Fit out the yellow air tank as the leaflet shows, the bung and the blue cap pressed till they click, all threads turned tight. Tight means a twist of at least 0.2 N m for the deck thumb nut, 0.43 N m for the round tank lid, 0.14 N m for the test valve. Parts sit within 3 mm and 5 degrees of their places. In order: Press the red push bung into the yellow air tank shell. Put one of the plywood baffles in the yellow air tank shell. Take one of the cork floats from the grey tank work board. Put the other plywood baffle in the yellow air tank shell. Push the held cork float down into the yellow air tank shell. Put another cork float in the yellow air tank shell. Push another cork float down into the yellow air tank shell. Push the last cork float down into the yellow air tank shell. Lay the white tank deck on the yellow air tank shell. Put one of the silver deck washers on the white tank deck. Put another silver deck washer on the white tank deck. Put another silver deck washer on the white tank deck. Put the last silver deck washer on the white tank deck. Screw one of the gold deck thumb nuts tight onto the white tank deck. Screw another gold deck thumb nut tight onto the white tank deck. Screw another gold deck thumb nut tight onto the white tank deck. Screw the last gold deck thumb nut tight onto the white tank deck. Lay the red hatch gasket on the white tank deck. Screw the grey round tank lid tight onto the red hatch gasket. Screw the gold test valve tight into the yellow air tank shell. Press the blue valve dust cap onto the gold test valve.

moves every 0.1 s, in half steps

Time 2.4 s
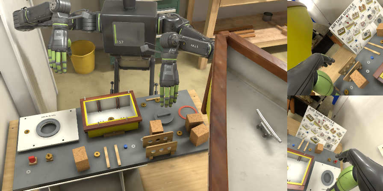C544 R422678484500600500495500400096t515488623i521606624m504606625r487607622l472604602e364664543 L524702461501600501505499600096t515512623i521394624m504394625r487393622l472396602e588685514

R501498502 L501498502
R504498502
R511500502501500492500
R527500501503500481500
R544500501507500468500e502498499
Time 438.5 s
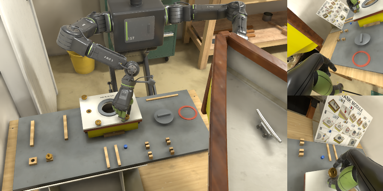C544 R482738461499600500471500404019t515523625i515570626m506544571r490540562l478540558e421662506 L593724500500600500555500584022t515479624i515427625m507457574r490460566l479461560e624676593

R497498500500394497500m500500502r500499503e412512527
R498498501500404497500
R500498500500414497500m500500502r500501501l501499501e450506523
R499500498502420499500r500501501
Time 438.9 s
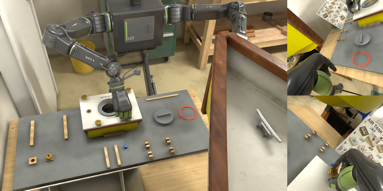C544 R482738461499600501543501410019t515524625i515570626m507544573r490539565l478539559e405664511 L593724500500600500555500584022t515479624i515427625m507457574r490460566l479461560e624676593

R499496498500428500500r500501501
R499496498499434498500
R499498498500436497500r500500501e479558495
R500498500502434499500e489578488
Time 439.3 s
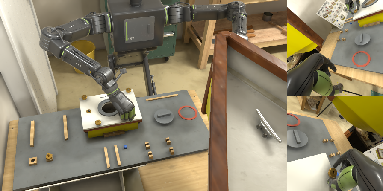C544 R483738460500600500582501443019t515524625i515570626m507544574r490540566l479539560e400671512 L593724500500600500555500584022t515479624i515427625m507457574r490460566l479461560e624676592

R498500501500428500500e501586484
R500498503499424498500e518580480
R498498501499416498500
R500500503500406500500t500505500i500494500
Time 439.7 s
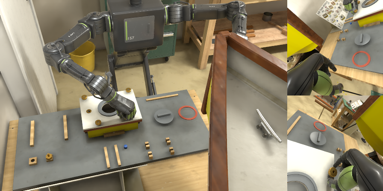C544 R483738460500600501600500496019t515524625i515570626m507544574r490540566l479539560e404687508 L593724500500600500555500584022t515479624i515427625m507457574r490460566l479461560e624675592

R502496503499418498500
R502498503499438498500t500505500i500493500
R500498503498462501500t500505500i501493500
Rt500501499i500497499
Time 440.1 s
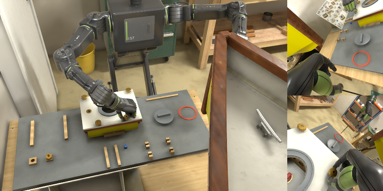C544 R483738460500600500591500542012t515528625i515564626m507544574r490540566l479539560e415690503 L593724500500600500555500584022t515479624i515427625m507457574r490460566l479461560e624675593

R498498501500514500500t500506498i501494498r500500499l500500499
R498498501500542500500t500511497i501489496m500500497r500500497l500500497e463492513
R496498501500570500500t501515496i502487496l501500497
R494498499498590501500m500500497r500500497e434472531 Le499498498
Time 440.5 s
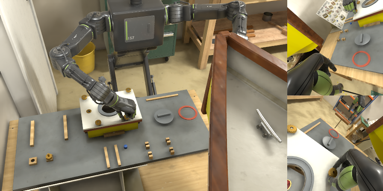C544 R483738460500600500599500516010t514528624i515563625m507544572r490540564l479539557e408688506 L593724500500600500555500584022t515479624i515427625m507457574r490460566l479461560e624675593

R496498501500592500500m500500497r500500497l501501497
R496496501499582498500m500500497e463460523
R496496501499578498500m500500497r500500497l500500498
R496498501500574500500m500500497r500501497l500500498
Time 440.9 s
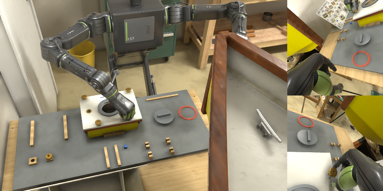C544 R483738460500600500589500454010t515529624i516563626m507544568r490540560l479540555e399680511 L593724500500600500555500584022t515479624i515427625m507457574r490460566l479461560e624675593

R497498502500572500500
R497498502500572500500t502513497m500500497r500501498l500501498e510470498
R497498502500578500500
R497498502500584500500e539478483
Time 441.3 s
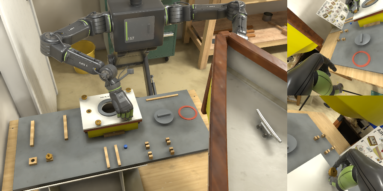C544 R483738460500600501551501414010t515529624i516563626m507544565r490541558l479540552e401674511 L593724500500600500555500584022t515479624i515427625m507457574r490460566l479461560e624675592

R497498502500590500500i502486496m500501498r499501499l500501499
R497498502500600500500
R497498502500606500500e586490467
R497498502500608500500r500501499
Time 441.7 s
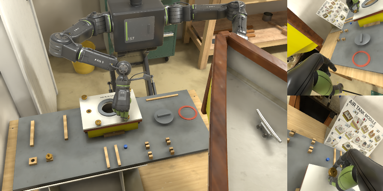C544 R482738461501600501482501402010t515529624i516563626m507545563r490542557l478541551e414671505 L593724500500600500555500584022t515479624i515427625m507457574r490460566l479461560e624675593

R497498502498608501500
R498498504501608502500e596506480
R498498504501610502500e599498487
R498500504501608502500e595486497
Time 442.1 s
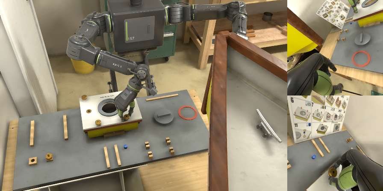C544 R482738461500600500416500446011t515528625i516562626m507545563r490542556l478541551e434672501 L593724500500600500555500584022t515479624i515427625m507457574r490460566l479461560e624675592

R498498504500606500500e592484502
R500498503500606500500
R498498501500598500500t503514496i501488496r500501500e560532499
R498498501500580500500
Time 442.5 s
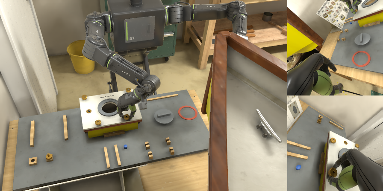C544 R483738461500600501402500521011t515528625i516563626m507545563r490542556l478541551e450673501 L593724500500600500555500584022t515479624i515427625m507457574r490460566l479461560e624675593

R498498501500556500500
R497498502500526500500
R497498502
hold
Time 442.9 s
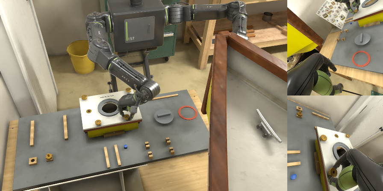C544 R483738461500600501411499546011t515529624i515563625m507545563r490543556l478541551e454676501 L593724500500600500555500584022t515479624i515427625m507457574r490460566l479461560e624675593

hold
R497498502499478498500t501507498i501493498
R496498501499454498500t500501500i500499500
R496496501499428498500t500498500i500502500e470466502
